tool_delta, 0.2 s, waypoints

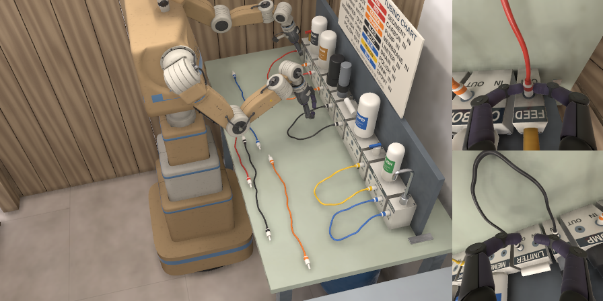R 252 1325 1374, 42 91 3, 23 -14 96, 18, tips 0 -17 130, 0 17 131. L 241 1366 1814, 35 93 7, -19 -1 98, 12, tips 0 16 129, 0 -13 130. Base. Camera 1428, -5 74 67, 100 7 0

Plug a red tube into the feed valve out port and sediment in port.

R500500500500500500499t500499500i500500500 L500498491500500500502t500501500i500499500 B500500500
